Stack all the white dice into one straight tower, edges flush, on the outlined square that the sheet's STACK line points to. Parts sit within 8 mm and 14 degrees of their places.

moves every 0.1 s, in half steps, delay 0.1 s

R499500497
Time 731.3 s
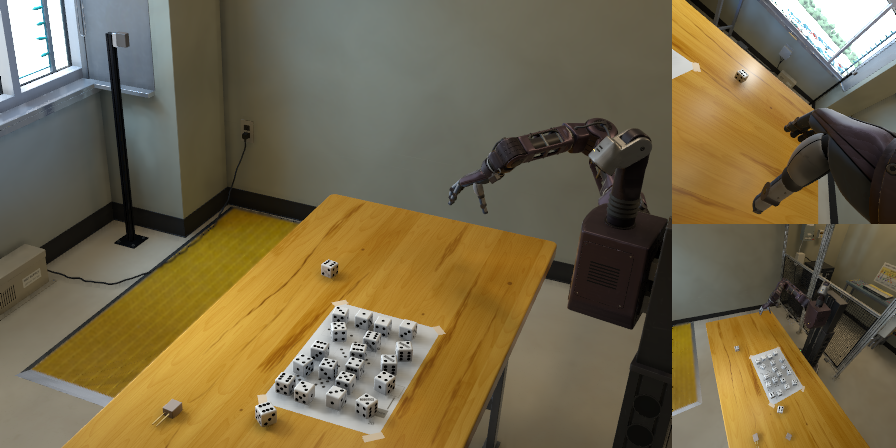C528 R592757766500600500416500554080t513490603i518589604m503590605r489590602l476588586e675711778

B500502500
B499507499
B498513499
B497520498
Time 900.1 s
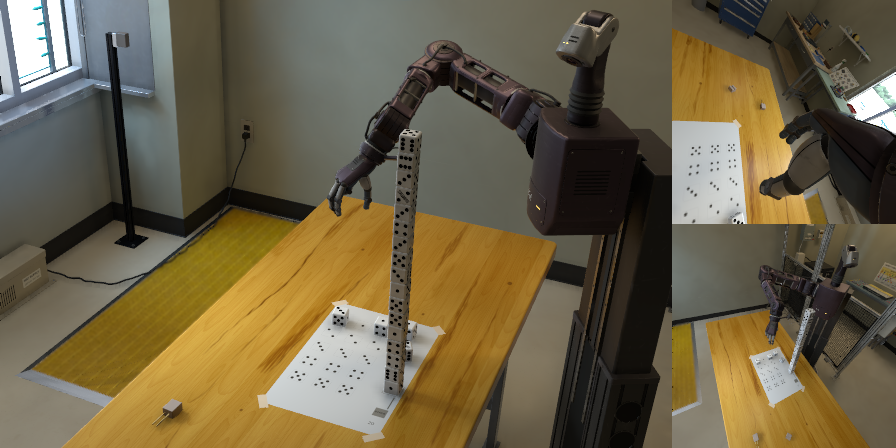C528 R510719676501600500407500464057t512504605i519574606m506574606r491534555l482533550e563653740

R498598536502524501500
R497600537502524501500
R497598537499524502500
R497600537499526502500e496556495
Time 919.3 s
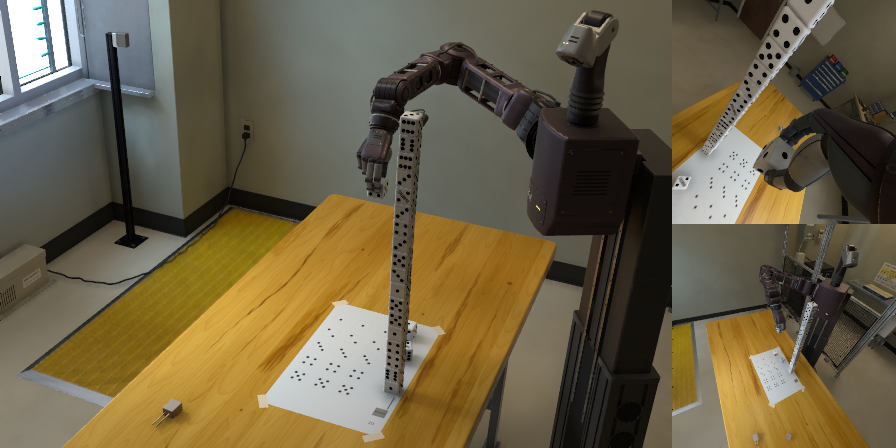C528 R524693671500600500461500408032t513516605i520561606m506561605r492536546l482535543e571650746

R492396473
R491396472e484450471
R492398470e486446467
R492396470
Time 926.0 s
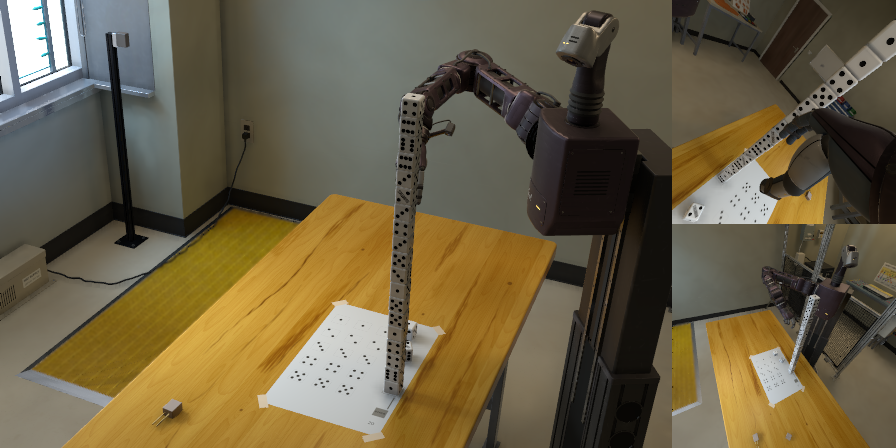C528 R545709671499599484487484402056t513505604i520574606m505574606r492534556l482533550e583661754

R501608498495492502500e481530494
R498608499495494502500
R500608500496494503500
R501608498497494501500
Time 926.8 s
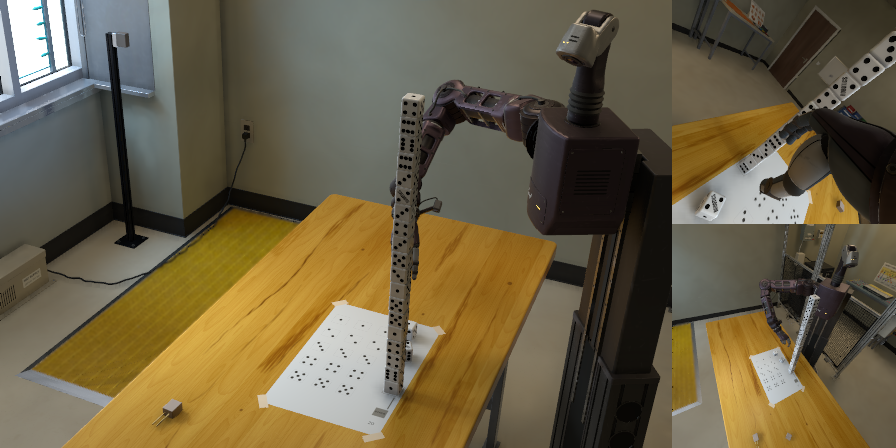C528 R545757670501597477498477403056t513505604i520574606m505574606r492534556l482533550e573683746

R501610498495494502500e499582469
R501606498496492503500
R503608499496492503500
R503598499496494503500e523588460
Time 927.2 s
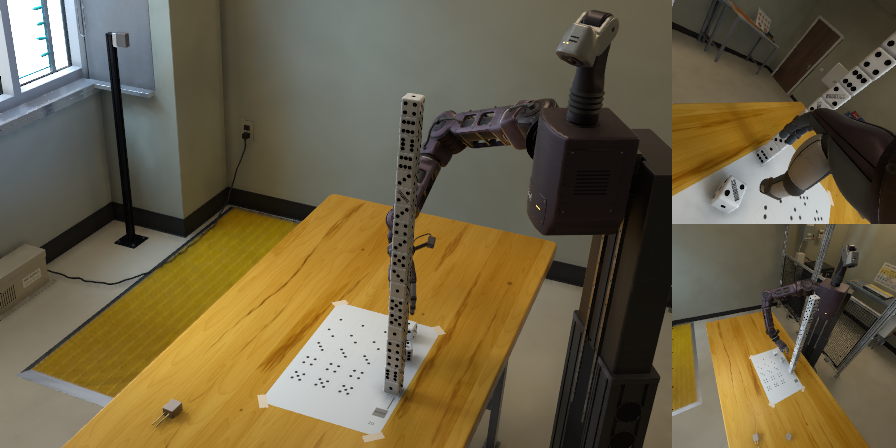C528 R545781670501596474504474404056t513505604i520574606m505574606r492534556l482533550e573702738

R503578499e522572464
R502550501
R500520500
R501504498
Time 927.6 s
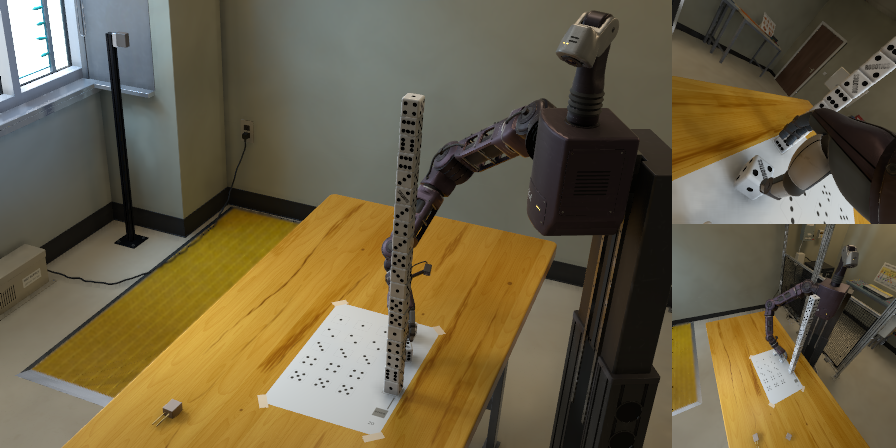C528 R545796671502596472505472404056t513505604i520574606m505574606r492534556l482533550e576712733

hold
hold
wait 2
R498500499500498500500
hold
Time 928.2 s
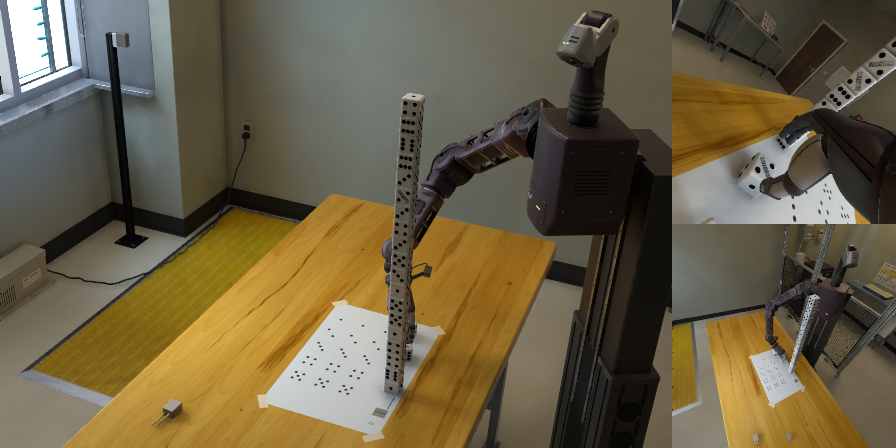C528 R545796671501596472506472404056t513505604i520574606m505574606r492534556l482533550e576712733

R499500497500500500500
R501498498
hold
R501504498t500506500i500496500m500495500
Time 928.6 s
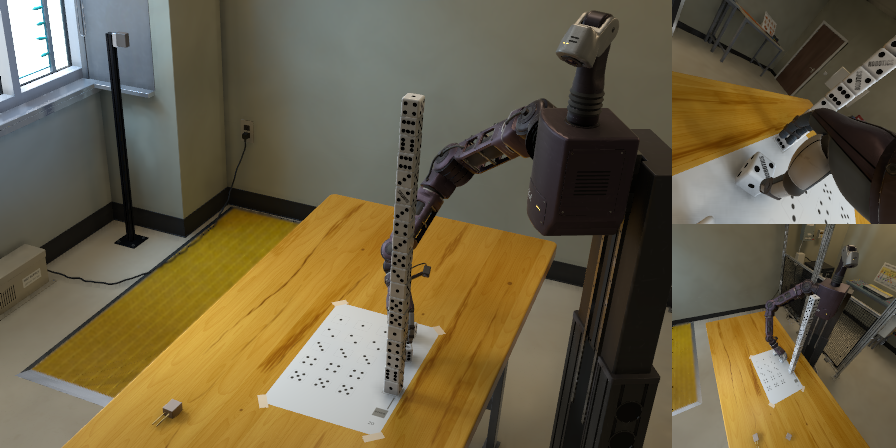C528 R545796671501596472506472404056t513505604i520574606m505574606r492534556l482533550e576712733

R501534498
R501560498t500506500i500496500m500495500
R502552497t500505500i500495500m500495500
R504530497t500504500m500494500
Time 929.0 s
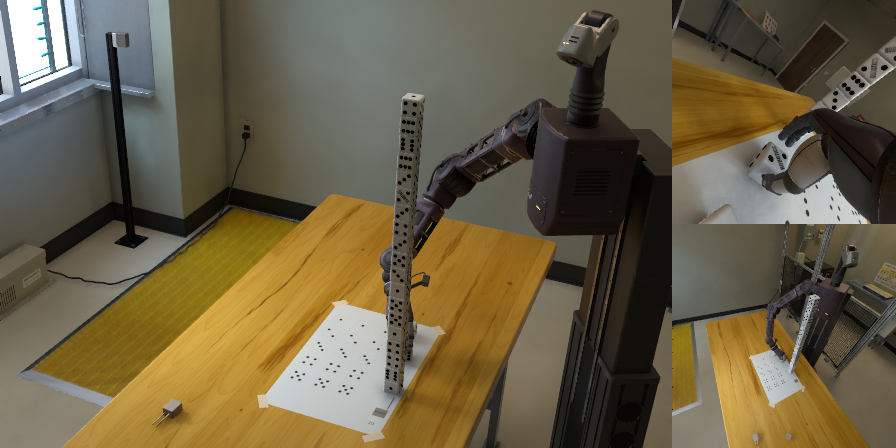C528 R545805671502596472506472404044t513512604i520569606m505568606r492534556l482533550e577719726

Rt500504500i500495500m500494500
R501502498t500504500i500495500m500494500
Rt499500500i500495500m500497500
Rt500499500i500494500m500499499
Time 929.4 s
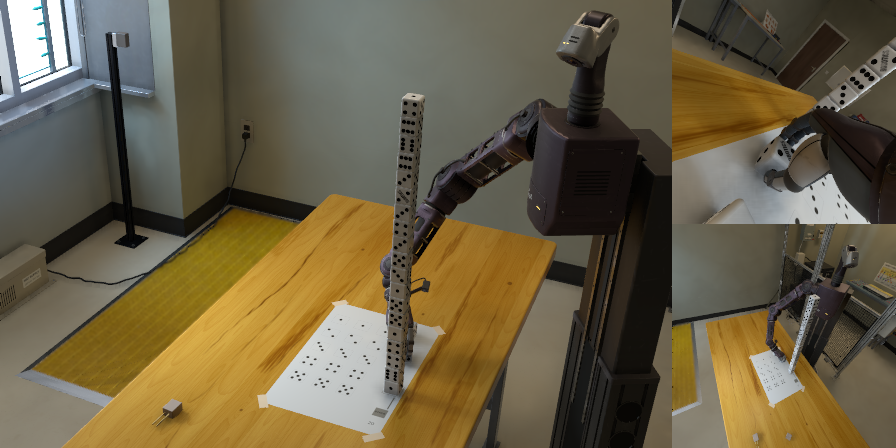C528 R545807670501596472506472404036t513514604i520563606m505563606r492534556l482533550e577720725

R500500500t500504500i500498500m500497499
Rt501511498i500497499m500495498r500500498l501500498
Rt501517497i499495499m500492498
Ri499494499r500500497
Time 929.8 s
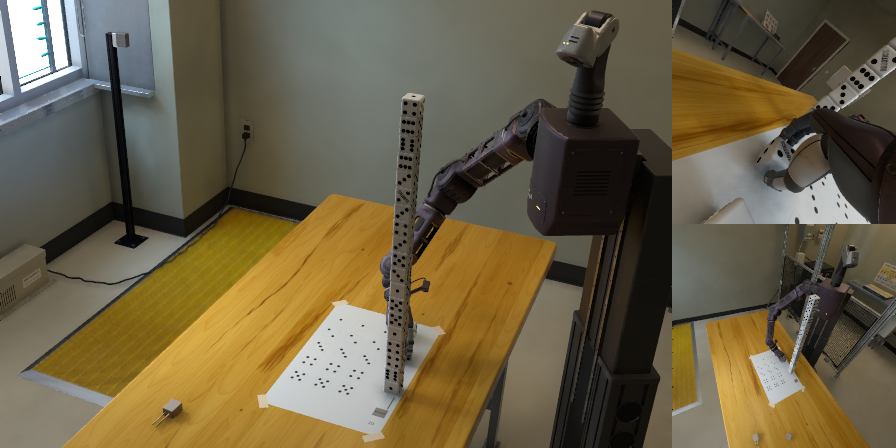C528 R545807671501596472506472404034t513515604i520562605m505562605r492534554l482533549e577720725

R501496498t501516497i499492499m500491498l501500498
R501476498t501515497r500500498
R501448498r500500498l500500498
R499420497t501516497r500500498l500500498
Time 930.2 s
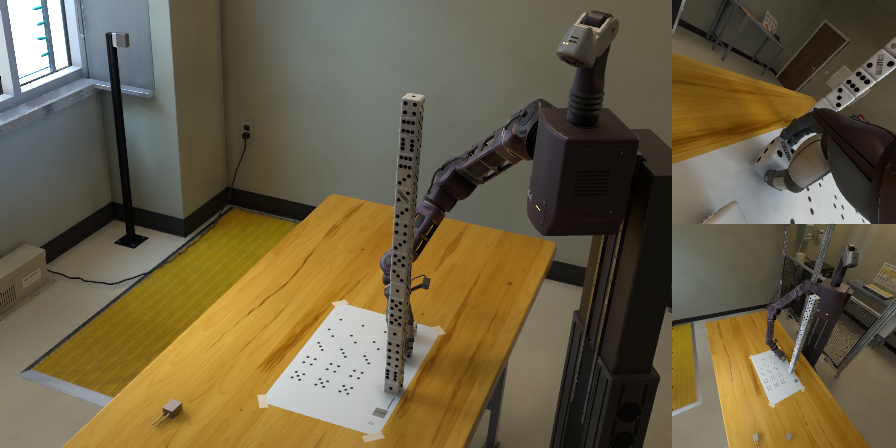C528 R545801671501596473506473404034t513515604i520561606m506561605r492534552l483533547e577716729

R501402498500502500500
R501392498498504499500r500500498l500500498
R502392497499506497500
R502394497499506497500e502428542
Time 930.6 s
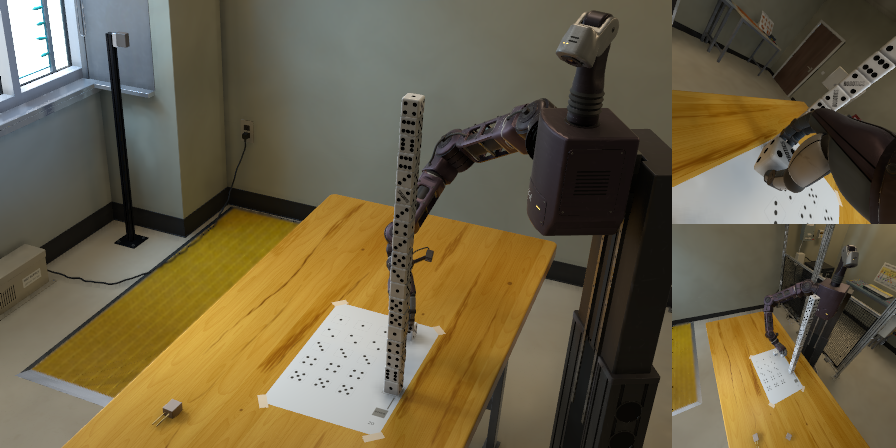C528 R545779671501596473503473404034t513515604i520561606m506561605r492534549l482533545e577702741

R501392498500506500500r500501498l500501499e504426539
R501394498500506500500e511436534
R501392498498506499500e515436531
R502394497498506499500e518442526
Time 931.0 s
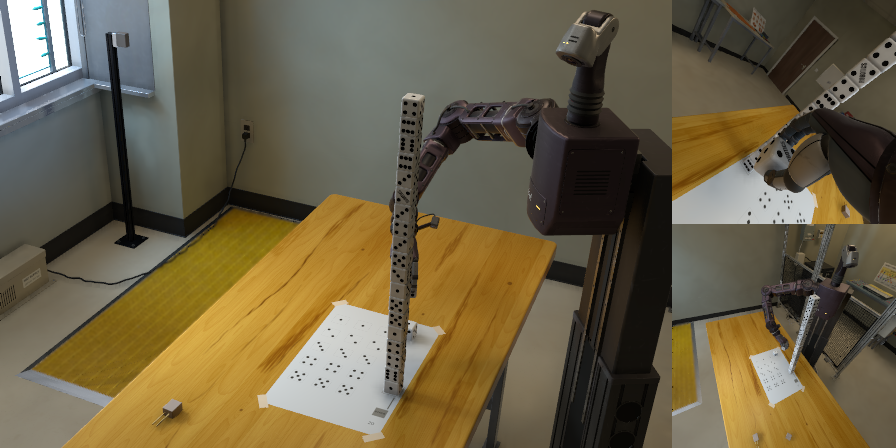C528 R545755671499596473498473404034t513515604i520561606m506561605r492535548l482534544e579686749

R500394496498508499500
R500392496500508500500r499501499l500501499
R502392497500506500500
R502394497498506499500
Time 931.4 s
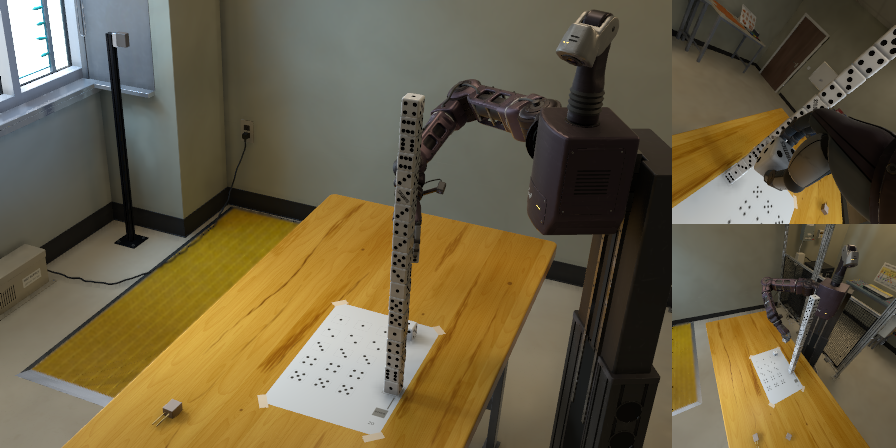C528 R545732671497596473493473404034t513515604i520561606m506561605r491535547l482535543e585676754

R499394497499506497500
R500394496501506498500
R502394497500508500500
R502392497498508499500
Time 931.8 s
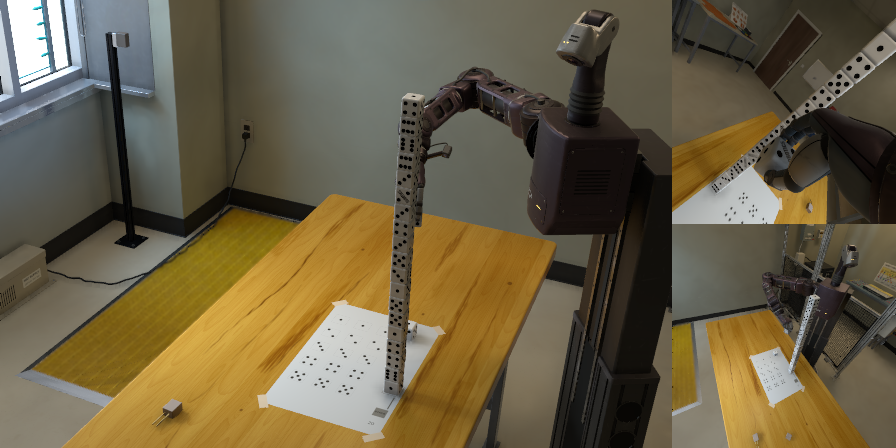C528 R545709671496596473487473405034t513515604i520561606m506561605r491535547l482535543e589669756

R500394496498506499500
R499394497500506500500
R499396497500506500500
R500394496500506500500e488470493
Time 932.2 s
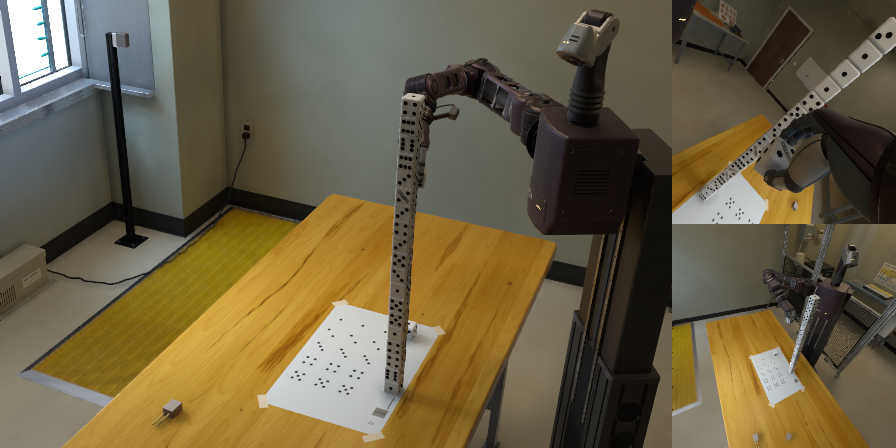C528 R545685671495596473483473405034t513515604i520561606m506561605r491535547l482535543e588664756

R500392496500508500500e483464490
R500394496498508499500
R502394497498506499500
R501394498500506500500
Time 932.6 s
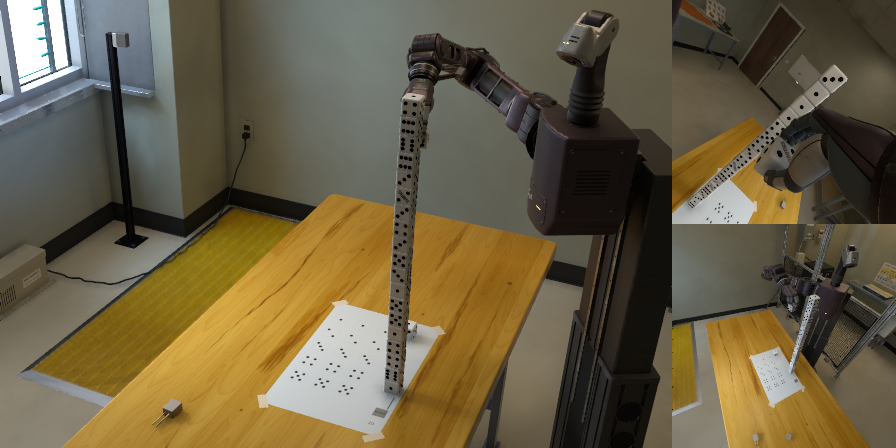C528 R545662671493596473477472407034t513515604i520561606m506561605r491535547l482535543e583657753

R499394497500508500500
R501394494500506500500e473450475
R499394490500506500500e473444471
R496398475500508500500e475432463
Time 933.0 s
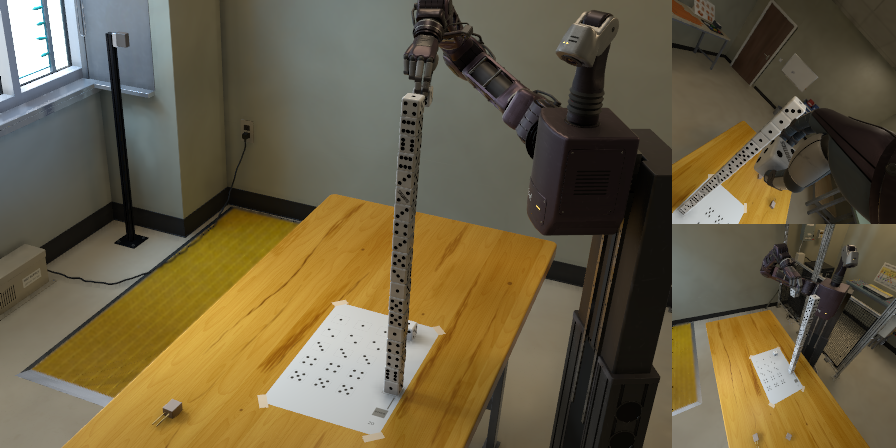C528 R545638671492596473473472408034t513515604i520561606m506561605r491535547l482535543e577646748

R490410456500510500500e482424458
R485434429500510500500e483426452
R480462409499508502500e473440446
R475482397501508503500e467450440
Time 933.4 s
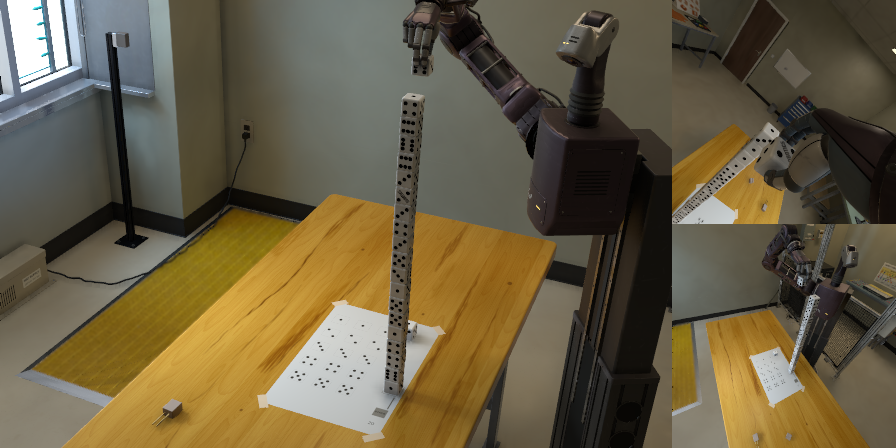C528 R542624657491596474466473410034t513515604i520561606m506561605r491535547l482535543e571630736

R474498398500508500500
R482514421499506502500
R490526453
R497520480
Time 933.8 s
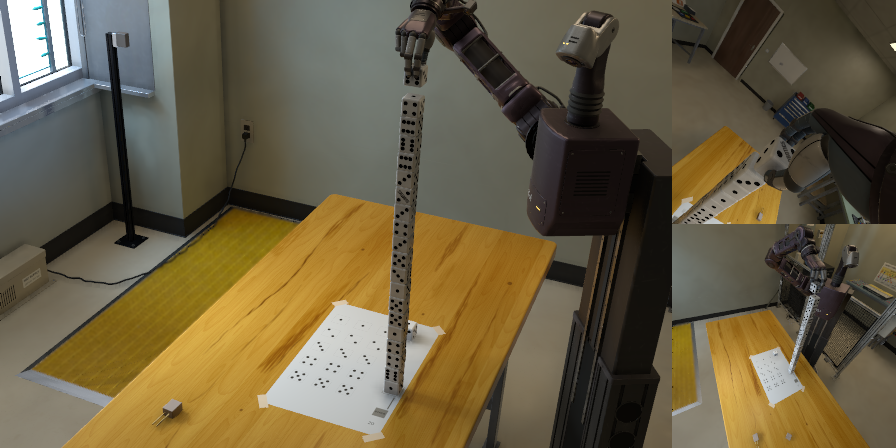C528 R537626640489596475463473411034t513515604i520561606m506561605r491535547l482535543e565625727

hold
hold
hold
R501500494
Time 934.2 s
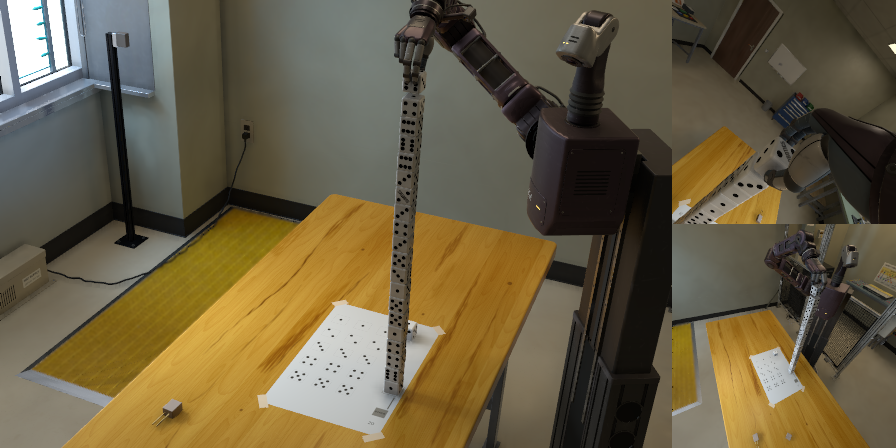C528 R537627640489596475463472411034t513515604i520561606m506561605r491535547l482535543e565625727

hold
R500500496
R503500495
Rm499493499r500501500
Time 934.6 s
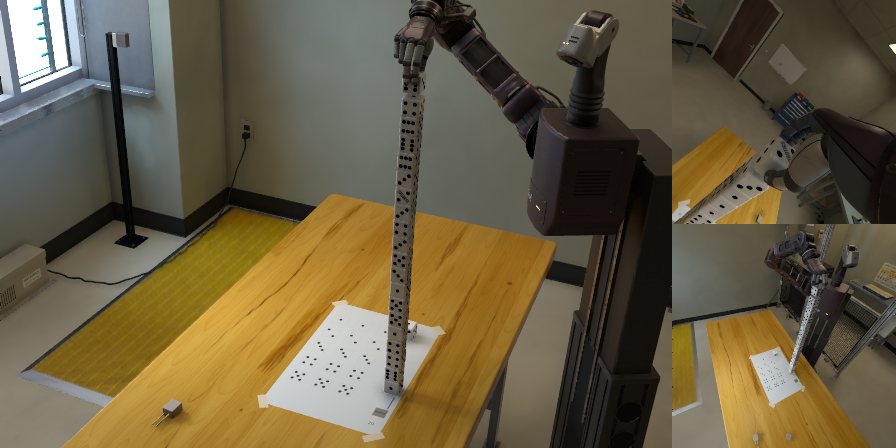C528 R537627639489596475463472411034t513515604i520561606m506561605r491535547l482535543e565625727

hold
hold
R500504496504502497500
R500510496506502497500
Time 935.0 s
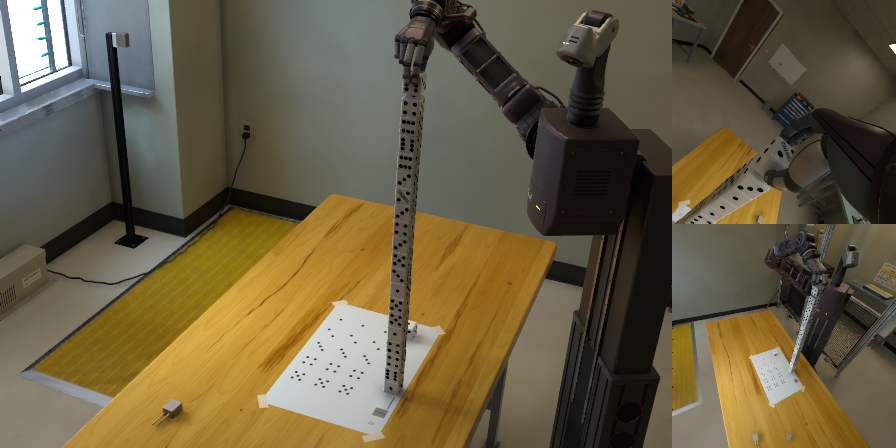C528 R537627639489596476462474411034t513515604i520561606m505561606r491536547l482535543e565625726

R502510497505500498500
R502508497
R501504498
hold
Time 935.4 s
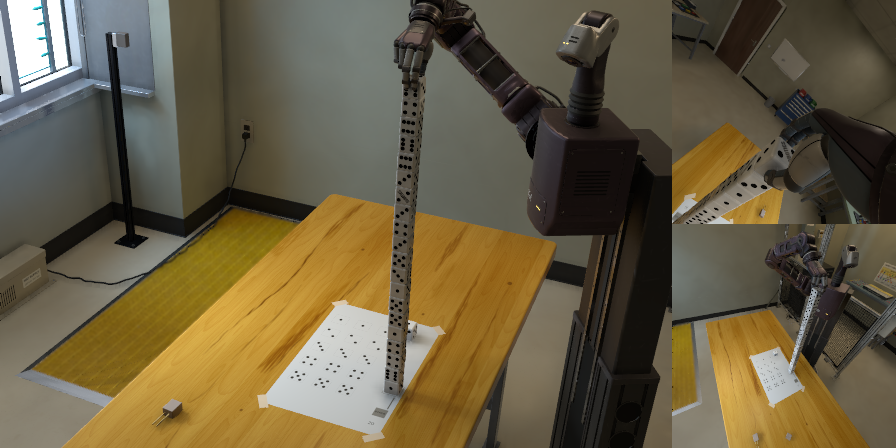C528 R537629639490597478462476411034t513515604i520561606m505561606r491536547l482535543e564625726

hold
hold
R502500497t501512498i500495499m500494498
Rt500504500i500498500m500498500
Rt500499500i500501500m500501500
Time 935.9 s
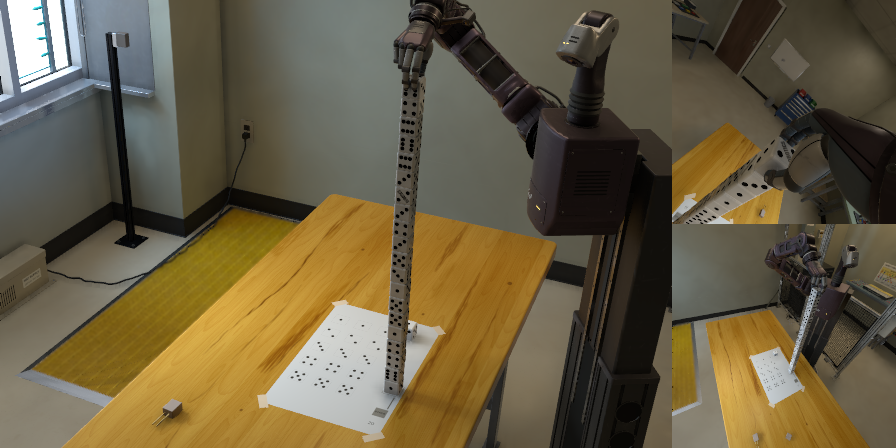C528 R537629639490597478462476411034t513515604i520562606m505561606r491536547l482535543e564625726

Rt500497500i500503500m500503500
Rt500495500i500505500m500505500
Rt500488499i500513499m500513499r500499504l500499503
Rt500492500i500510500m500510499r500499503
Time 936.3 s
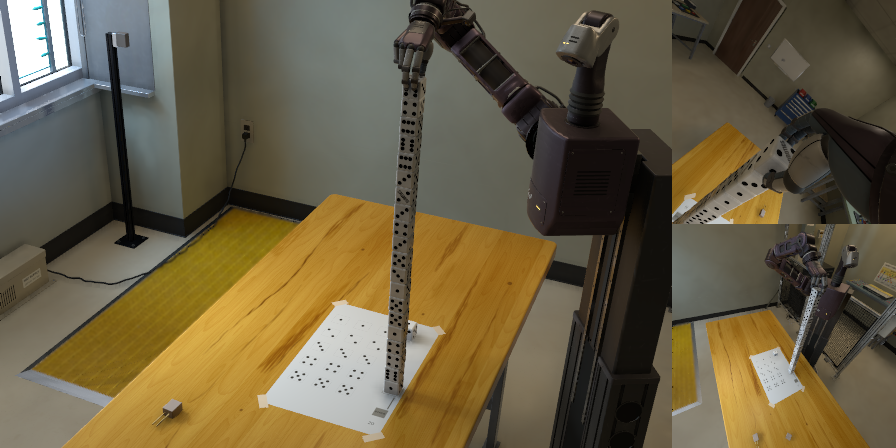C528 R537629639490597478462476411047t513508605i520568606m505568606r491536548l482535543e564625726

Rt500496500r500498505l501498505
Ri500501500r500500503l500500503
Rt500501500r500501503
R502494497r500500502l500500501
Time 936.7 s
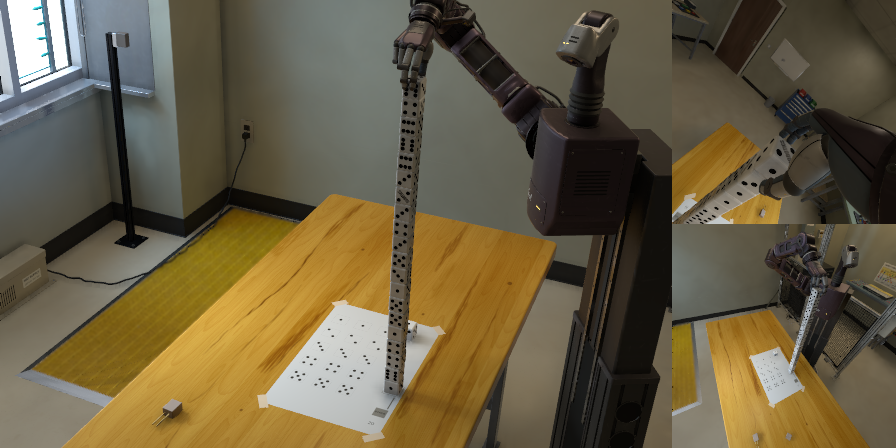C528 R537629639490597478462476411057t513504604i520574606m505574605r491535553l481534548e564625726

R502474497l500500501
R499454502
R485446523r500500501l501500501e508484493
R468452549r500500501e516490509
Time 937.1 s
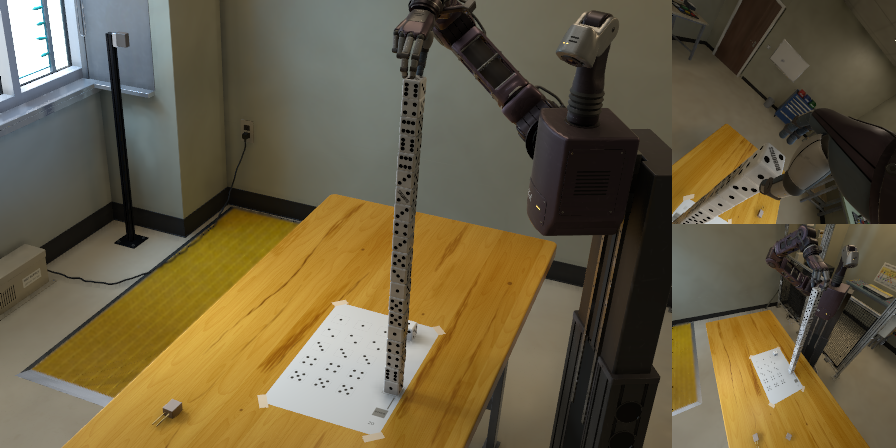C528 R536621641490597478462476411057t513504604i520574605m505574605r492534554l482534549e565622724

R456478574e518506526
R453512584499502502500r500499501l500499501e508532539
R465548574
R483576555
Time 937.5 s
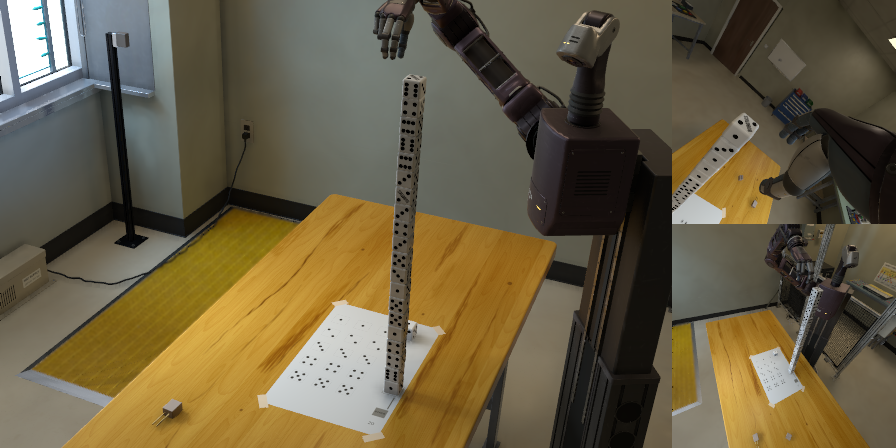C528 R527623658490597477462475411057t513504604i520574605m505574605r492534555l482533550e567628732

R501594535
R512602523
R518604517e531558552
R518602517e535556547
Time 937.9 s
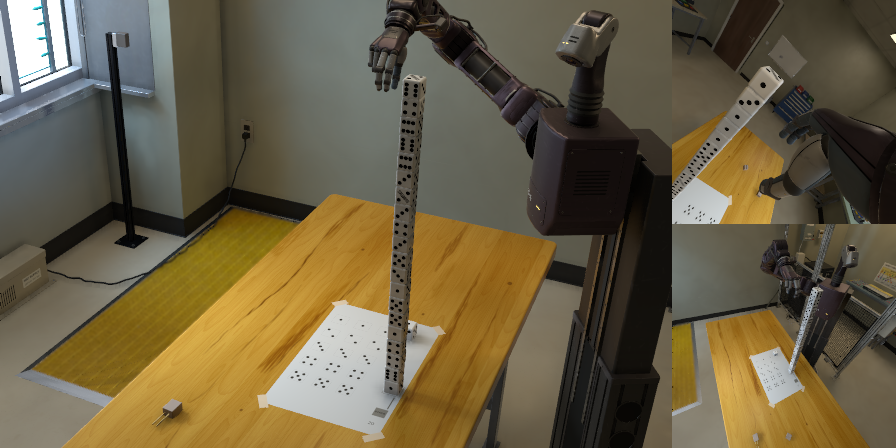C528 R528645665489597477462475411057t513504604i520574605m505574605r492534556l482532550e572641743

R518602517e537554541
R515606518e538552538
R516602516498500499500
R516604516
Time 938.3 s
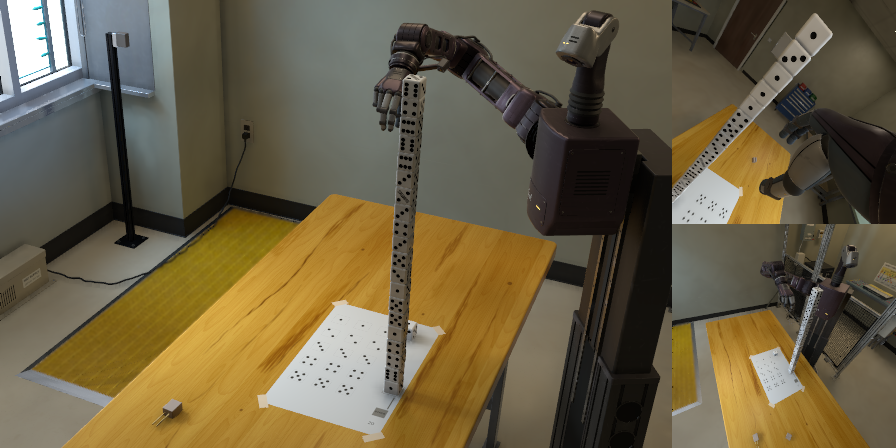C528 R531667670489597477461474411057t513504604i520574605m505574605r492534556l482532550e580653751

R516602516500502500500
R517604519
R517604519
R516604516
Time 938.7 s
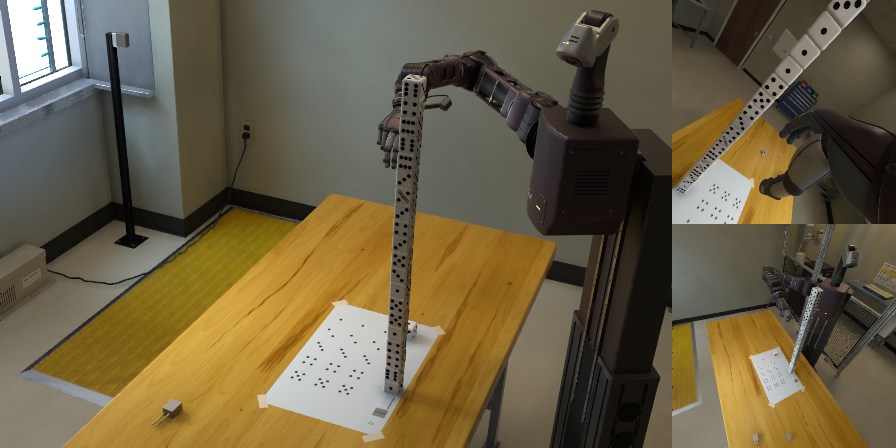C528 R535690674489597476461474412057t513504604i520574605m505574605r492534556l482532550e588662756

R516606516500500500500
R515602518
R515604518
R515602518
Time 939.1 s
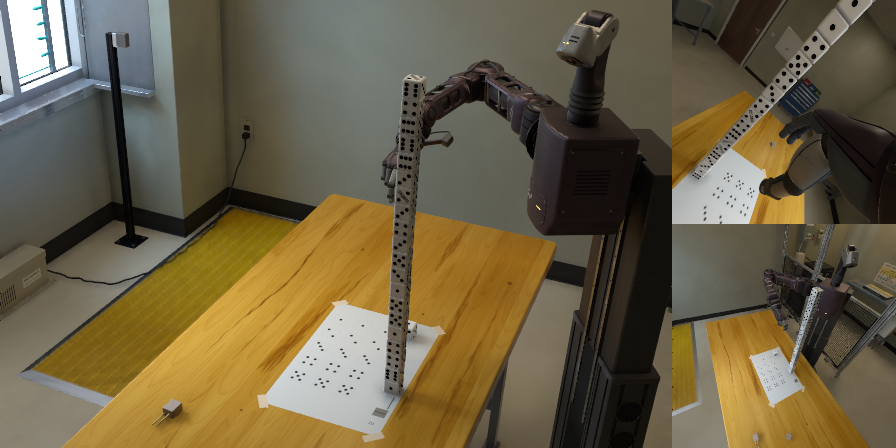C528 R538713678489596476461474412057t513504604i520574605m505574605r492534556l482532550e594668758

R515602518
R515604518500502500500
R516606516
R516604516
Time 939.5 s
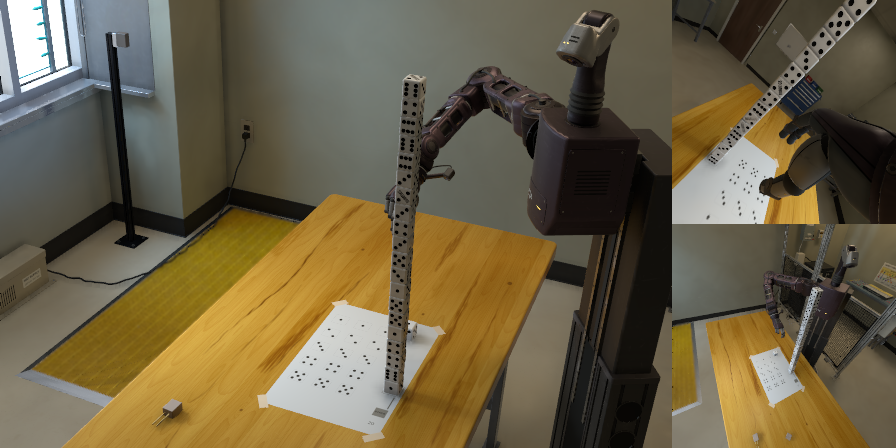C528 R541736682489596476460473412057t513504604i520574605m505574605r492534556l482532550e594672758

R515602518e482526492
R515600518e484534491
R514596517
R514596517499500502500
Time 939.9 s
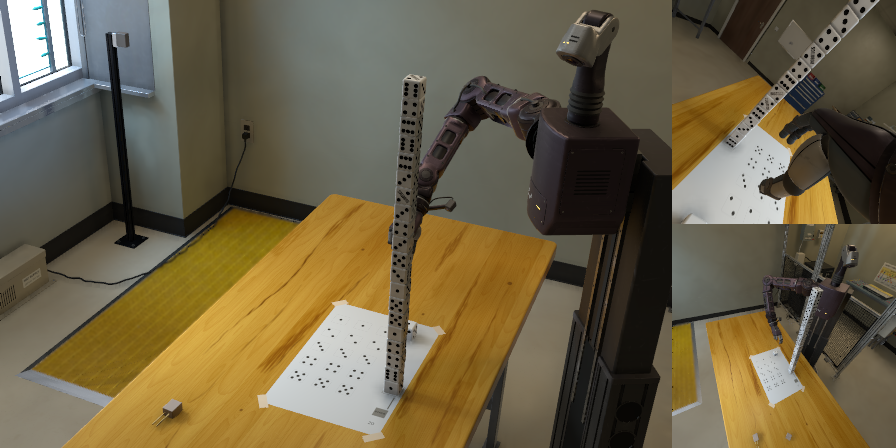C528 R544758686489596476460473412057t513504604i520574605m505574605r492534556l482532550e591680756

R516596516
R518600517
R518604517e533586475
R516604516e541592468
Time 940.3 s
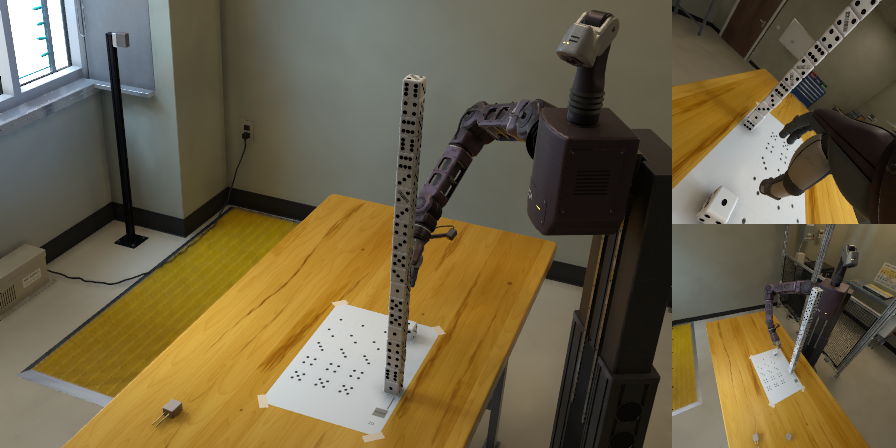C528 R547780690489596474460472413057t513504604i520574605m505574605r492534556l482532550e596698751

R515590515e536580465
R511570509e528562467
R507544504502502501500
hold
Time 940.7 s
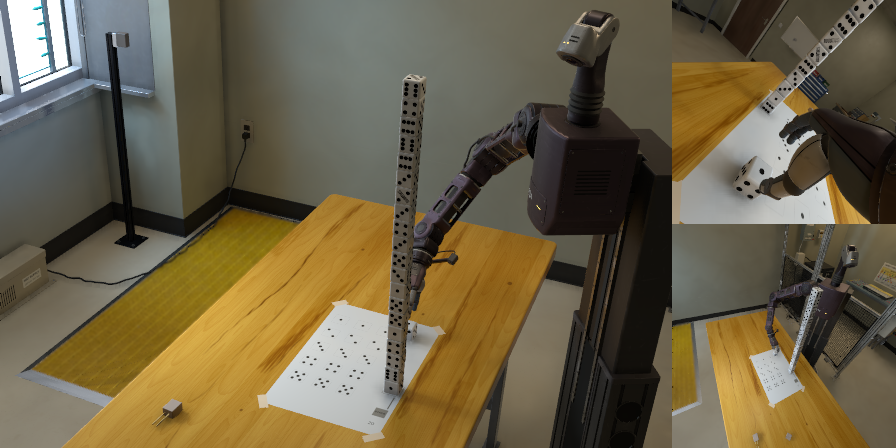C528 R550796693488596475460472413057t513504604i520574605m505574605r492534556l482532550e602712745

hold
hold
hold
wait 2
R497498501
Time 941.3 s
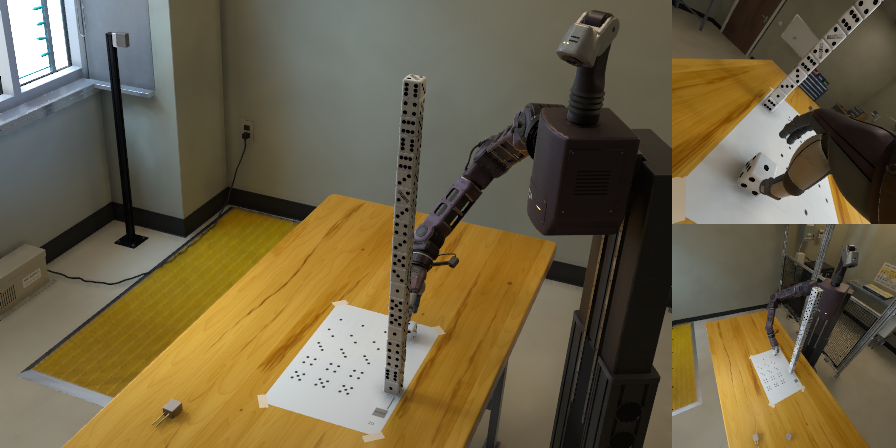C528 R550796693488596475459472413057t513504604i520574605m505574605r492534556l482532550e602712745

hold
hold
hold
R499534497500498500500t500505500i500496500m500495500
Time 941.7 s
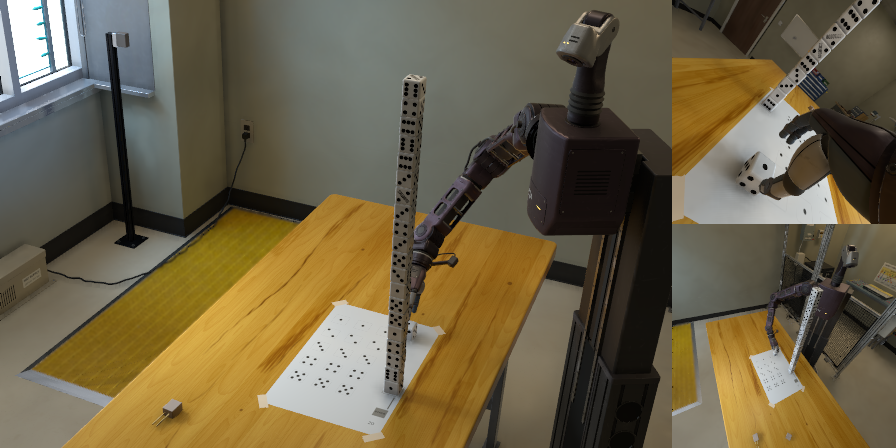C528 R550796694488596475459472413057t513504604i520574605m505574605r492534556l482532550e602711745

R497564496e503558454
R500556496t500505500i500496500m500495500
R502530497t500505500i500495500m500495500
R501512498t500505500i500495500m500495500
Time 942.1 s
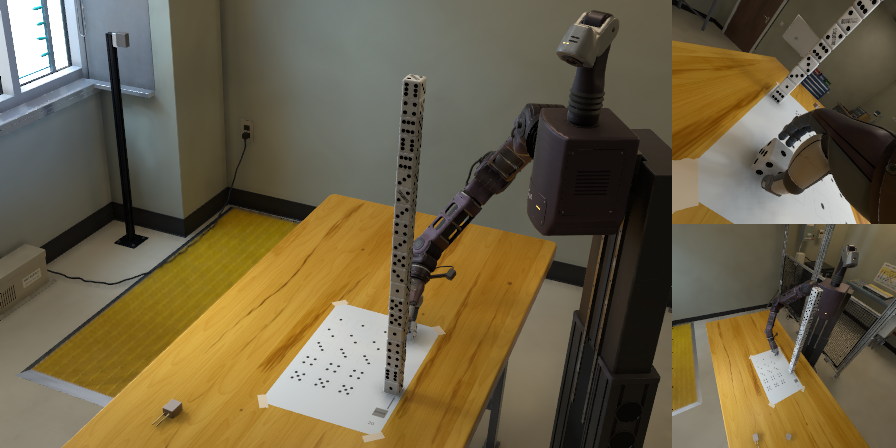C528 R549807693488596475460472413046t513510604i520569605m505568605r492534556l482532550e602721737

Ri500495500m500495500
Rt500504500i500495500m500495500
Rt500504500i500495500m501495500
Rt499500500i500495500m501500500
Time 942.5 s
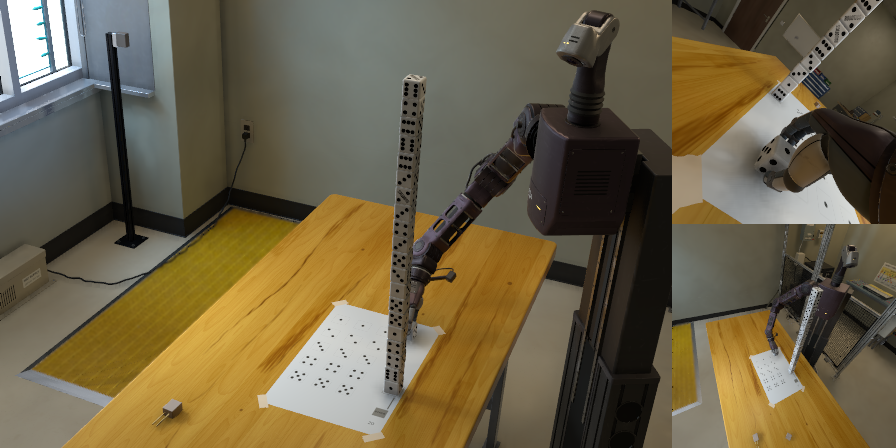C528 R549807693488596475460472413037t513514605i520563606m505563606r492534556l482532550e602721737

Rt500503500i500498500m500499500
Rt500509499i499497499m500496499r500500498l500501499
Rt501516497i499494499m500493498l501500498
R499500497m500493498r500500497l501500498
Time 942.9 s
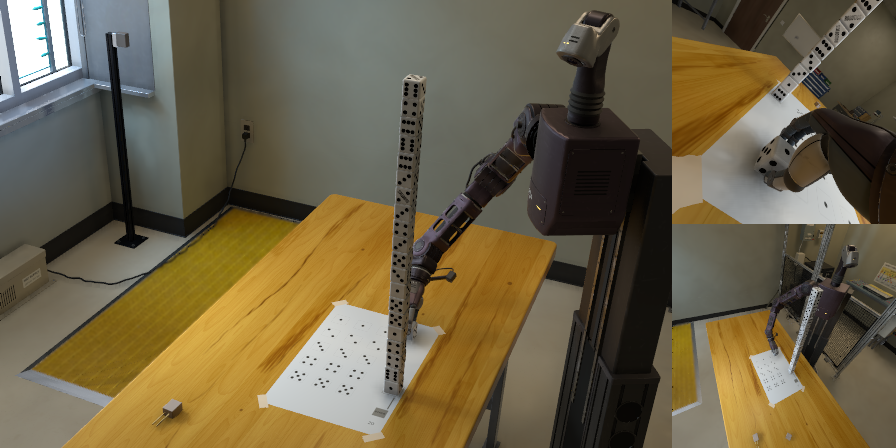C528 R549807693488596475460472413035t513515605i520562605m506562605r492534554l482533549e602721737

Rt501516497i499491499m499491498l501500498
Ri499491498r500500498l501500498
Rr500500498
Rr500500498l500500498
hold
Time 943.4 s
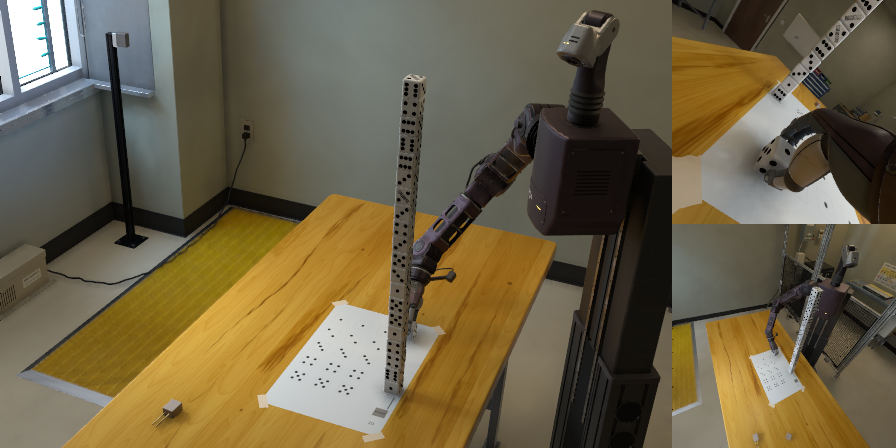C528 R549807693488596475460472413034t513515605i520561605m505562605r492533551l483533546e602721737

Rr500500498l500500498
R501496498
R501474498
R498448499m500493498r500501498l500501499
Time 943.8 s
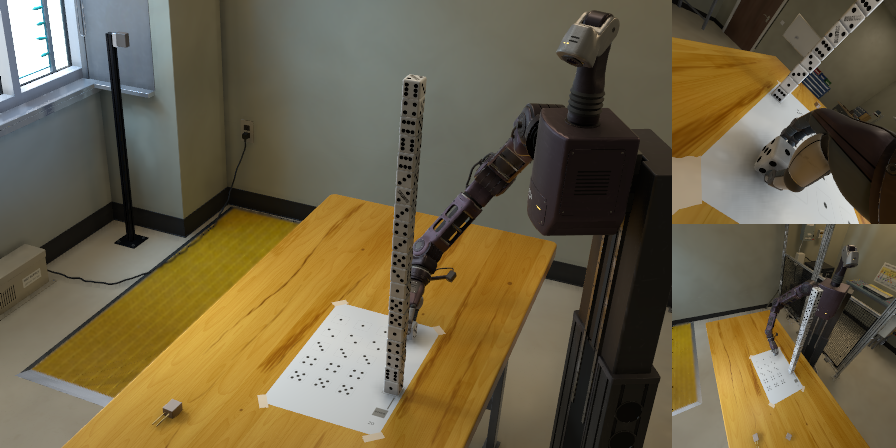C528 R549805693488596475460473412034t513515605i519561605m505561605r492533549l482533544e603719738

R497420496
R497398494
R493390487e484414553
R488390480
